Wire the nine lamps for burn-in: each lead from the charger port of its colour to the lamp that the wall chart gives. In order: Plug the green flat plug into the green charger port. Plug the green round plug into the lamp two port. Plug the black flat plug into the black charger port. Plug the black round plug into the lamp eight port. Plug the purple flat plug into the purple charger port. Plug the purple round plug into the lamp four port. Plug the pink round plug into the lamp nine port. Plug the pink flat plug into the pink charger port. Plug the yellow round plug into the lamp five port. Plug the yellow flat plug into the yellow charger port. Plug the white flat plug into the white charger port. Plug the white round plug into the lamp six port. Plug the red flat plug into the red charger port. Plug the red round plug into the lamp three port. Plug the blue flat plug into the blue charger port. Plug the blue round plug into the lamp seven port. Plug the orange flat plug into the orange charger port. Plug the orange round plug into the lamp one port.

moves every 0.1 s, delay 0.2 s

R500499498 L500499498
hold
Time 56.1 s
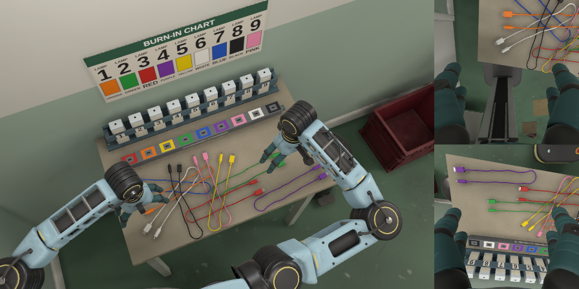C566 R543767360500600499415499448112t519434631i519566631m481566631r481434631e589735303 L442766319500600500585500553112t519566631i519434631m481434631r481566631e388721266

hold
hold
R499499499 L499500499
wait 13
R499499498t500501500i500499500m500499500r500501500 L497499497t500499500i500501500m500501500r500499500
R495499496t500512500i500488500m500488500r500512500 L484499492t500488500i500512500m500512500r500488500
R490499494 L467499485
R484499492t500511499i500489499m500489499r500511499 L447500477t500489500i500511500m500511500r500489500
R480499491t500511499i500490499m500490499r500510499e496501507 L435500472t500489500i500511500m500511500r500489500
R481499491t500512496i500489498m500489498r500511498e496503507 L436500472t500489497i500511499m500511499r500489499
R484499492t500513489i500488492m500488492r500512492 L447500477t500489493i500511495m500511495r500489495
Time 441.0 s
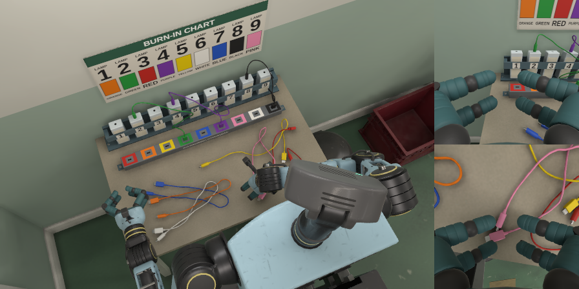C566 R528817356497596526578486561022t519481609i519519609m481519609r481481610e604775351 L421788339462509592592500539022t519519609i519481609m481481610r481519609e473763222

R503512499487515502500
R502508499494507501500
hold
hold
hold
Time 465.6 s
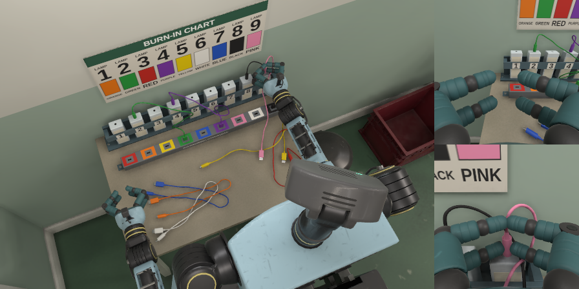C566 R533792457461500592592500539000t519493607i519507607m481512608r481489608e582782336 L421788339462509592592500538022t519519609i519481609m481481610r481519609e473763222

R507495487496500501500t500496501m500506501r500495501
R507492485490501503500i500502500m500504501r500498500
R506491482481501505500m500501500
R503495478473501507500m500499500e558495516
R500501475466498508500m500498500e557488525
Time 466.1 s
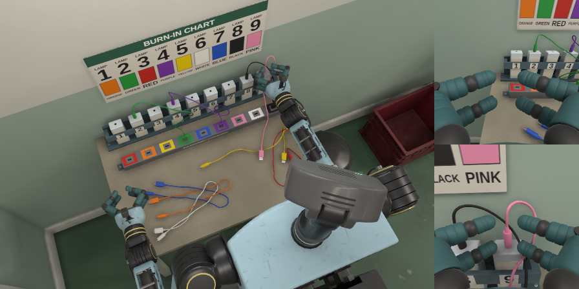C566 R535791453462505592592504538023t519481609i519519609m481521609r481480609e588783333 L421788339462509592592500538022t519519609i519481609m481481610r481519609e473763222

R497508473461496508500e548484529
R495514472458494507500e537482530
R493518469457492506500e526482529
R492523462456491503500e517484525
R492525453457490499500e509487520
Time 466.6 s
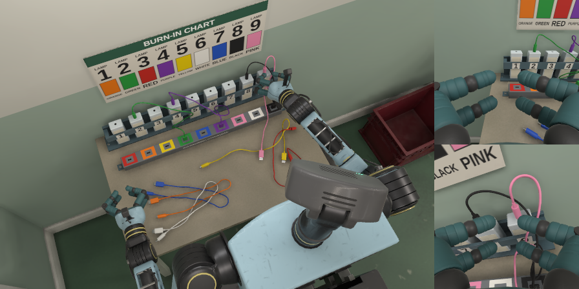C566 R534793443457543579590531531022t519481609i519519609m481519609r481480609e607780341 L421788339462509592592500538022t519519609i519481609m481481610r481519609e473763222

R492526444459492494500e501492514
R493526437463495488500e494497509
R495525432467499483500e487501505
R497524429471503479500e482504502
R499523429474506476500e477505500
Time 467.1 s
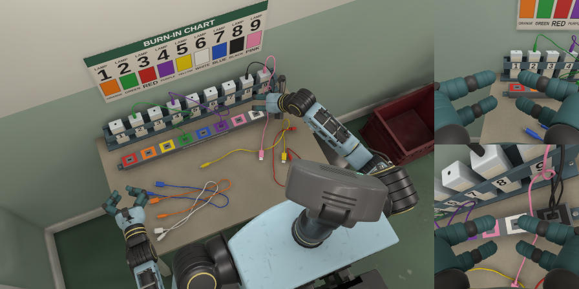C566 R531805421455580540589541518022t519481609i519519609m481519609r481480609e611775348 L421788339462509592592500538022t519519609i519481609m481481610r481519609e473763222

R499522431476509475500e472506499
R500522438478510475500
R500521447480510478500
R500520462485508483500
R500517476490506489500
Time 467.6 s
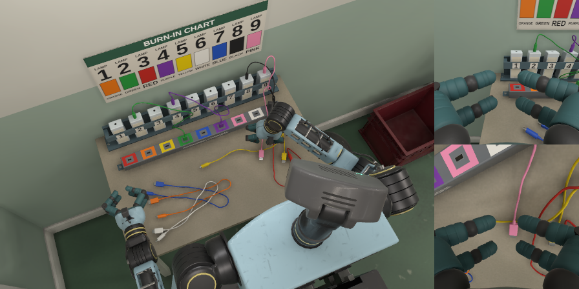C566 R531815393487599511599513499022t519481609i519519609m481519609r481480609e603778347 L421788339462509592592500539022t519519609i519481609m481481610r481519609e473763222

R500511488
R501506494
hold
hold
hold
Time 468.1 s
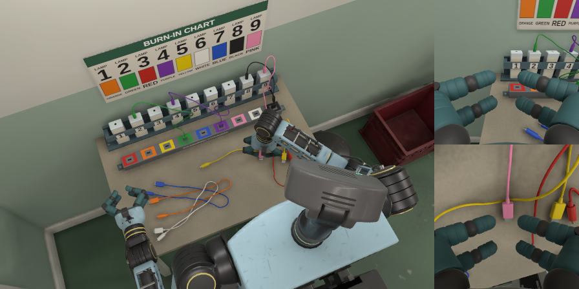C566 R532821384500600500600500492022t519481609i519519609m481519609r481480609e596779346 L421788339462509592592500538022t519519609i519481609m481481610r481519609e473763222

R501503504
R502507509500499500500
R503514514
R503520516500498500500
R503524515
R503524512
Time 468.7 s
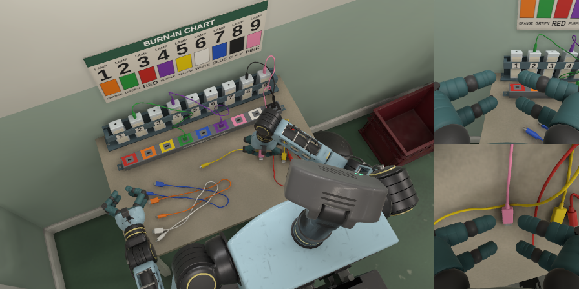C566 R532823387500600500600500492022t519481609i519519609m481519609r481480609e596779346 L421788339462509592592500538022t519519609i519481609m481481610r481519609e473763222

R502522507
R502518503
R501513501
R501508500
hold
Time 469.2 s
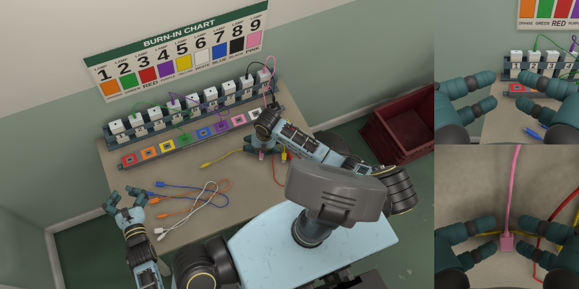C566 R533833391500600499600500494022t519481609i519519609m481519609r481480609e595778347 L421788339462509592592500538022t519519609i519481609m481481610r481519609e473763222

hold
hold
R501503500r500501501
R501504500i500500501
Rt500499501
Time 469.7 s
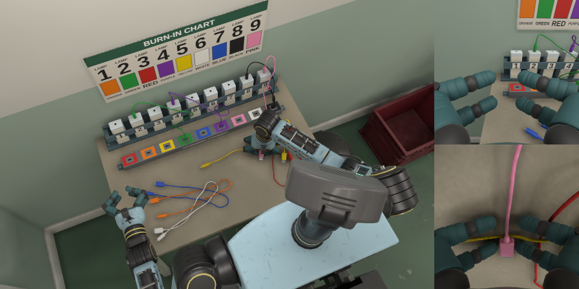C566 R532834391500600500600500494022t519481609i519519609m481519609r481481608e594778347 L421788339462509592592500538022t519519609i519481609m481481610r481519609e473763222

hold
hold
R501504500500499500500t500504501i500495501m500496501r500505501
hold
Rt500505500m500496500
Rt500505500i500495500
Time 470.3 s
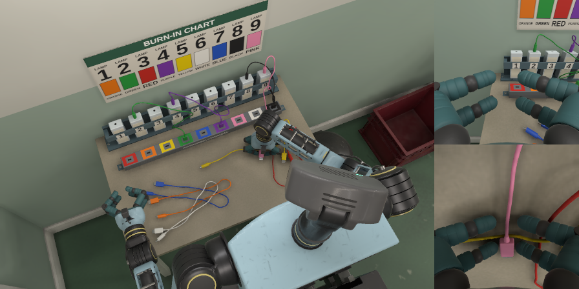C566 R532834391500600500600500494020t519482609i519518609m481518609r481482609e594778347 L421788339462509592592500538022t519519609i519481609m481481610r481519609e473763222

R502504499t500505500i500495500m500501500r500499500
Rt500505500
Rt500504501i500496501m500501501
Rt500504501i500496501
Rt500504501i500496501
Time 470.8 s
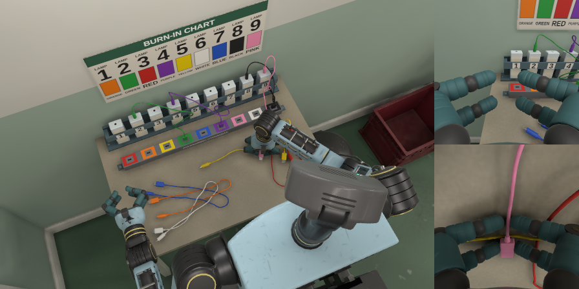C566 R532834391500600500600500494004t519490608i519511608m481516608r481485608e594778347 L421788339462509592592500538022t519519609i519481609m481481610r481519609e473763222

Rt500501500i500500501
Rt500502499i500496498m500496499r500504499
Rt500504496i500492495m500492496r500508496
R502503499t500506495i500490493m500490494r500510494
R502499499
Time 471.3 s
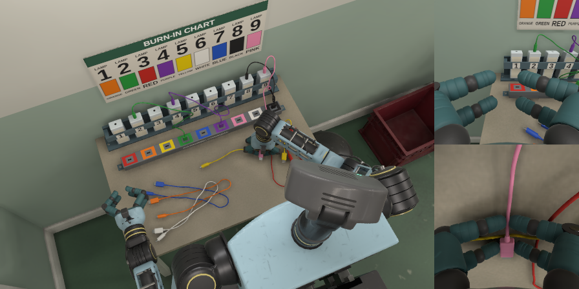C566 R532834391500600500600500494001t519493609i519510609m481516608r481485608e594778347 L421788339462509592592500538022t519519609i519481609m481481610r481519609e473763222

R501494499m500492495r500508495
R501486499
R501481500e503497505
R501484500
hold
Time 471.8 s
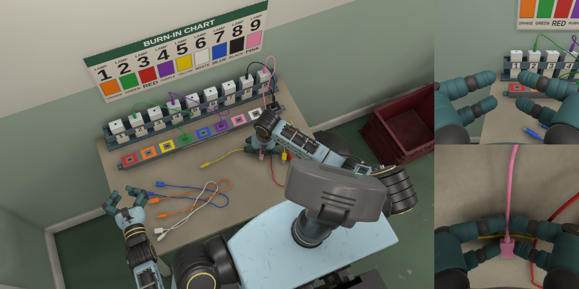C566 R533833391500600500600500494000t519493608i519509608m481514608r481486608e595779347 L421788339462509592592500538022t519519609i519481609m481481610r481519609e473763222

hold
R501499499
hold
hold
hold
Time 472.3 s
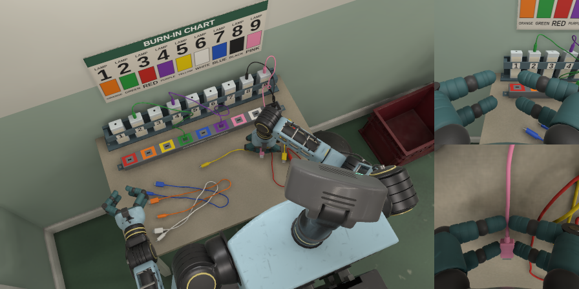C566 R533829392500600500600500494000t519493608i519509608m481514608r481486608e595778348 L421788339462509592592500538022t519519609i519481609m481481610r481519609e473763222

R500491504t500507495i500489492m500490493r500510493
R499483508501498500500t500511490i500483485m500483486r500517486
R497475512508486501500t500514487i500479479m500479481r500520481
R495473512516473502500r500520481
R492473510523462505500t500512489i500482483
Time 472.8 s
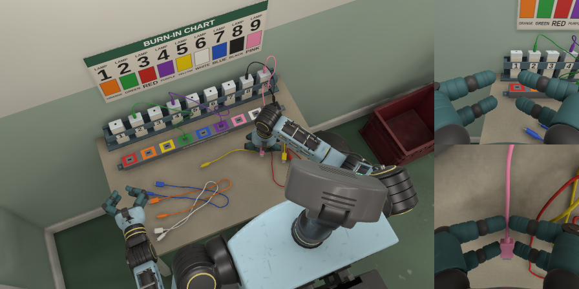C566 R532827392500600500600500495000t519493608i519508608m481514607r481487607e595777349 L421788339462509592592500538022t519519609i519481609m481481610r481519609e473763222

R490474507527456509500t500512490e538493505
R488477505528454513500e546491501
R487479504527455517500e550488498
R486482503524457520500e550486495
R485484503522459523500e548484495
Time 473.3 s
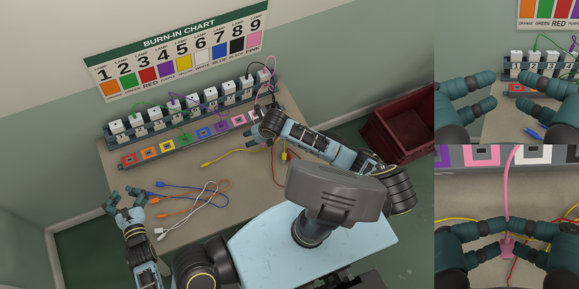C566 R529816398485595527590502543000t519495606i519505606m481513607r481487607e606775351 L421788339462509592592500538022t519519609i519481609m481481610r481519609e473763222

R485486503519462526500r500520481e544481497
R485486505517465528500e538479501
R487487506514471529500e530478506
R488487509512477529500
R491488511510485526500
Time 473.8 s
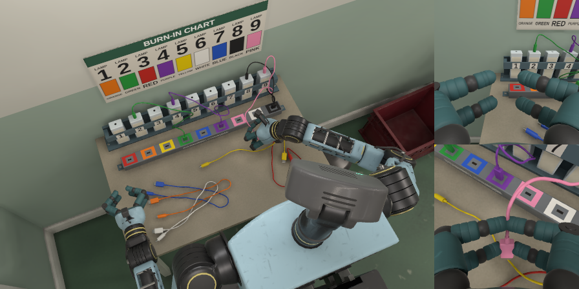C566 R521810399440574531551505586000t519495606i519505606m481513607r481487607e624768351 L421788339462509592592500538022t519519609i519481609m481481610r481519609e473763222

R494489513508491524500
R496490515507498521500
R498491517507505520500
R498490520508516519500e497504499
R499490522509525519500e495499504
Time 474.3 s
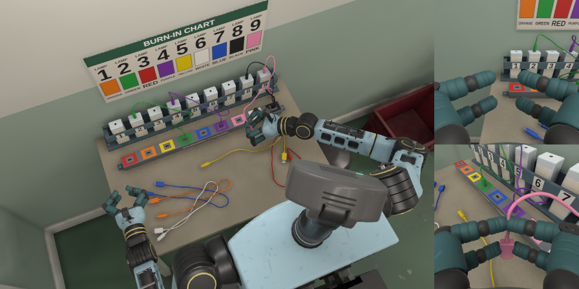C566 R516804402413543523527505596000t519495606i519505606m481513607r481487607e629761355 L421788339462509592592500538022t519519609i519481609m481481610r481519609e473763222

R501491523510531516500e492501506
R503494522510535512500e485511500
R502498522509540507500
R499501521509543505500
R493505518508543503500
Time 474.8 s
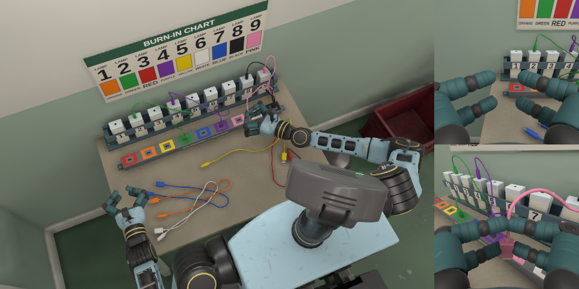C566 R515800412417517554555504584000t519495606i519505606m481513607r481487607e627763356 L421788339462509592592500538022t519519609i519481609m481481610r481519609e473763222

R488509513506539502500
R485511507504528501500
R485510502
R489507500501507500500
hold
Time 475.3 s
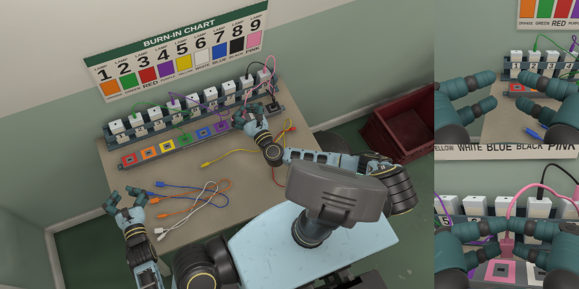C566 R513802421456507590590500544000t519495606i519505606m481513607r481487607e607775350 L421788339462509592592500539022t519519609i519481609m481481610r481519609e473763222

hold
hold
hold
R501505499501500500500
R501512499503501500500
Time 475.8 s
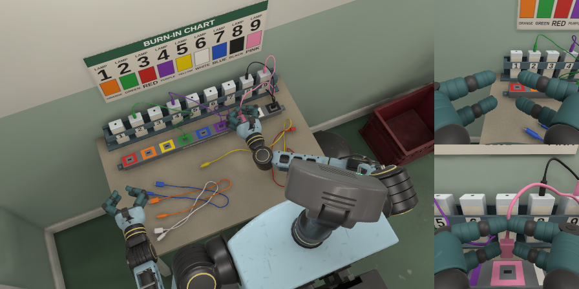C566 R510804421462506592592500538000t518495606i519505606m481513607r481487607e601777349 L421788339462509592592500538022t519519609i519481609m481481610r481519609e473763222

R501518499
R501520500503501500500
R501517500
R501512500
R501507499
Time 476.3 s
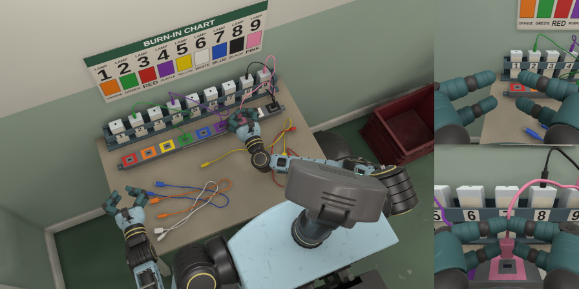C566 R510810421463503593593499537000t518495606i519505606m481513607r481487607e598778348 L421788339462509592592500538022t519519609i519481609m481481610r481519609e473763222

R500504499
R500503500
hold
R501502500
hold
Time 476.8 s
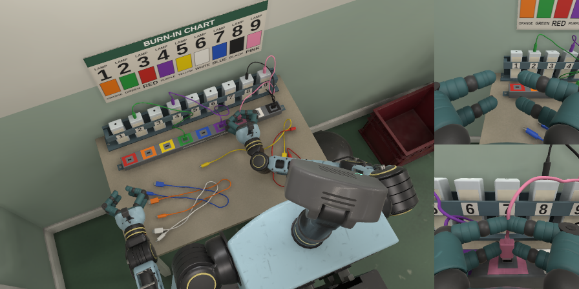C566 R510813421463503593593498537000t519495606i519505606m481513607r481487607e596778347 L421788339462509592592500538022t519519609i519481609m481481610r481519609e473763222

R502502499
hold
hold
hold
hold
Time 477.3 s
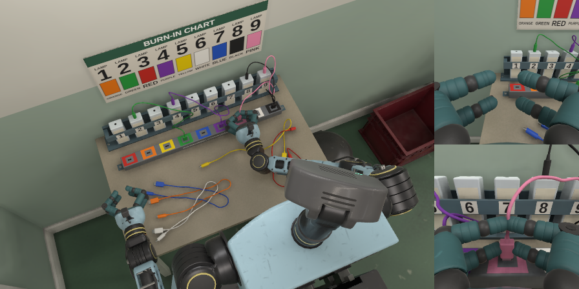C566 R510813421463503593593498537000t519495606i519505606m481513607r481487607e595778347 L421788339462509592592500538022t519519609i519481609m481481610r481519609e473763222

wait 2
R501503500
R500507500
R500509500
R500510500
R500509500
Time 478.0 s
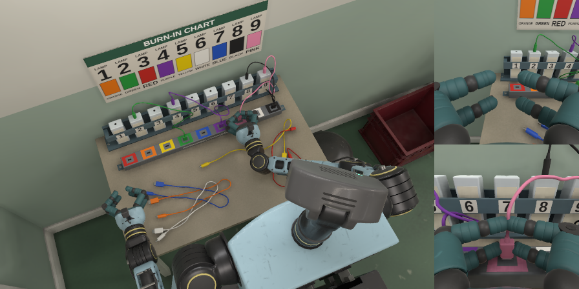C566 R510814421463503593593498537000t519495606i519505606m481513607r481487607e595778347 L421788339462509592592500538022t519519609i519481609m481481610r481519609e473763222

hold
hold
hold
R501508501
R501509501
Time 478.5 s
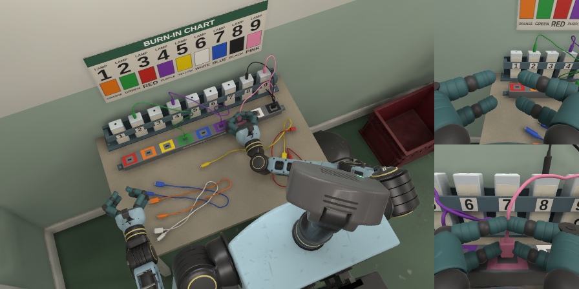C566 R510815421463503593593498537000t519495606i519505606m481513607r481487607e594778347 L421788339462509592592500538022t519519609i519481609m481481610r481519609e473763222

hold
R500507500
R501507499r500520482
hold
hold
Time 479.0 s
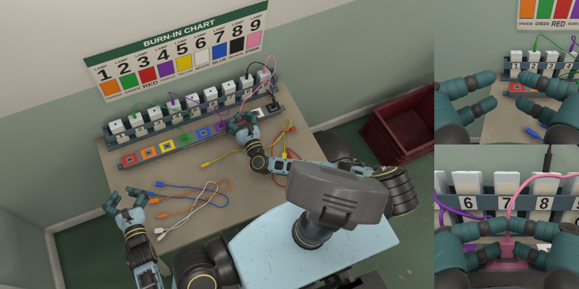C566 R510816421463503593593498537000t519495606i519505606m481513607r481487607e594778347 L421788339462509592592500538022t519519609i519481609m481481610r481519609e473763222

R500503498e500499502 L502499504498504504500
R500499497t500506494i500489489m500484487r500515488 L504498508497508509500
R501499496t500495500i500502498m500495496r500504497 L512499523494515517500
R501499495t500487503i500512503m500504501r500495502 L520502539493520522500
R503499492t500486503i500514503m500505501r500493501 L529506554492524526500
R505497488500499500500t500489503i500514503m500505501r500493502 L534510561492525526500
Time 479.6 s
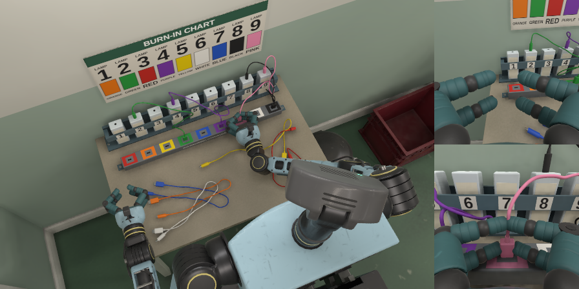C566 R510815421463504593593498537000t519494606i519506606m481514608r481487607e595778348 L422788342468509594594509531022t519519609i519481609m481481610r481519609e467761221

R508494485498494499500t500496501i500507501m500504501r500496501 L539513563493525524500
R512491482495487498500i500502500m500501500r500499500 L542515562492525521500
R520488475492478495500i500499500 L546518558491524517500
R529487467489470492500r500501500 L548520552488523513500
R537487459487464490500e585453515 L551523542483520508500
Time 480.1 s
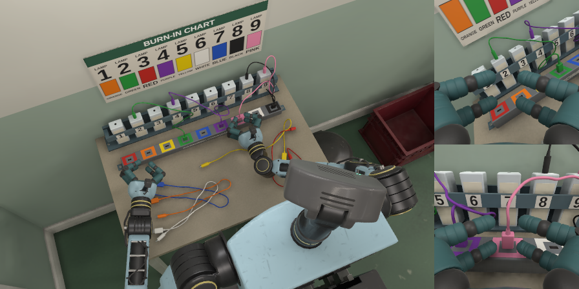C566 R512814417458506591591498542024t519480609i519520609m481520609r481480609e602778347 L436792366497512599590543498022t519519609i519481609m481481610r481519609e446764238

R543488453487461488500e582440516 L551524532478518504500
R547491450488461486500 L549525519472516501500
R548494449489462485500 L544525507467514501500
R546496449491463484500 L539525496461513503500
R543498449492464483500 L535524489457513506500
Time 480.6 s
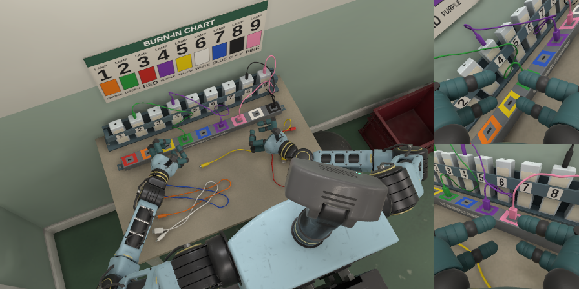C566 R526810400425528560562497578022t519481609i519519609m481520609r481481609e634760352 L457802384522534591580547463022t519519609i519481609m481481610r481519609e432760262

R539501447494464481500e529462486 L533521486456514510500
R533504446495465480500 L530518484456515513500
R522507450496468480500 L527516485457517518500
R511510459497473482500 L523515487458517523500
R503514472498480485500 L519513490463517526500
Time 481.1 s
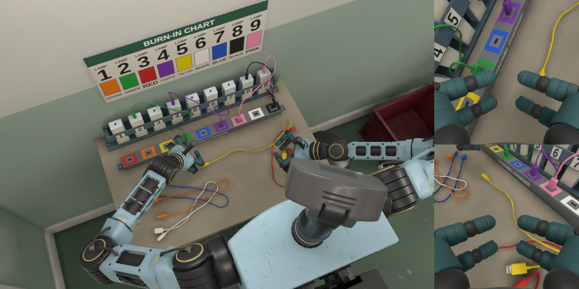C566 R543810378416552515516497599022t519481609i519519609m481520609r481481609e650740349 L471813381529578555568524431022t519519609i519481609m481481610r481519609e426750283

R499514484499486489500 L515511492469516526500e535495565
R499511492499492493500 L511510493478512520500
L508509495486508514500
L504507496
hold
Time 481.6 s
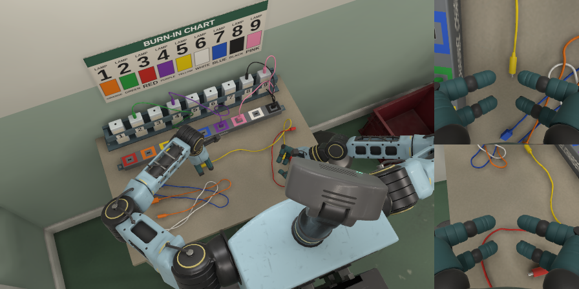C566 R545816367426567492488500599022t519481609i519519609m481520609r481481609e649740350 L478820376506600507546503411022t519519609i519481609m481481610r481519609e436749308

L501501498499501501500
hold
hold
hold
hold
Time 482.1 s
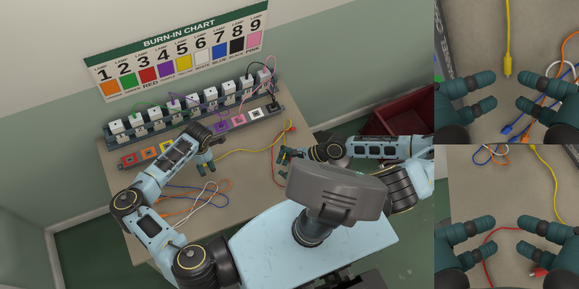C566 R545816366427568490487500599022t519481609i519519609m481520609r481481609e648741351 L479822375500600500543500410022t519519609i519481609m481481610r481519609e440749312

hold
R498499498
hold
hold
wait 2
R495503498t500505500i500495500m500495500r500505500 L503503501t500499499i500502499m500502499r500498499
